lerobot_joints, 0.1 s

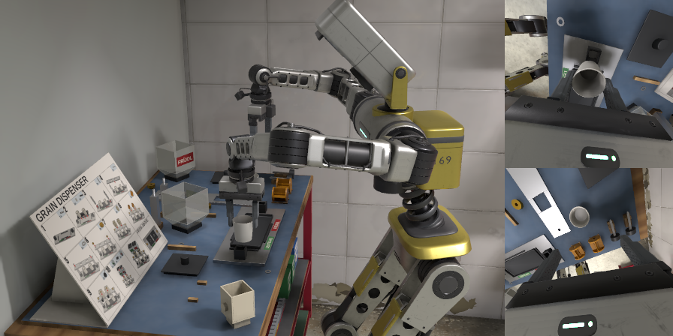R joints 103 89 -91 109 -86 101 -133, 345 -440 976, 1 0 -100, -45 -90 0, 110. L joints 104 14 -111 93 -77 73 -31, 431 16 893, 0 0 -100, 96 -26 0, 54. Torso joints 366. Base. Camera 484 1582 1628, -5 -94 -35, -100 6 -3
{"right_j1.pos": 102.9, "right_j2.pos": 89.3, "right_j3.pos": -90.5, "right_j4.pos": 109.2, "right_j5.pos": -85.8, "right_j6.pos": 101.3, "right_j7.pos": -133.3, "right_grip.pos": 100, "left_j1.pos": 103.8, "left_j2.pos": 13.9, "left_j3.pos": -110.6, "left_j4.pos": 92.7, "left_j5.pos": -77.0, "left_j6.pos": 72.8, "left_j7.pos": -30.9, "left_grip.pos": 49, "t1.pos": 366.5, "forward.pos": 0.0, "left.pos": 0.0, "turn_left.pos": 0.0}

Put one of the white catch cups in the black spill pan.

{"right_j1.pos": 102.9, "right_j2.pos": 89.3, "right_j3.pos": -90.5, "right_j4.pos": 109.2, "right_j5.pos": -85.7, "right_j6.pos": 101.3, "right_j7.pos": -133.2, "right_grip.pos": 100, "left_j1.pos": 102.5, "left_j2.pos": 7.4, "left_j3.pos": -109.4, "left_j4.pos": 88.7, "left_j5.pos": -76.7, "left_j6.pos": 73.1, "left_j7.pos": -28.1, "left_grip.pos": 40, "t1.pos": 366.5, "forward.pos": -0.1, "left.pos": 0.0, "turn_left.pos": 0.0}
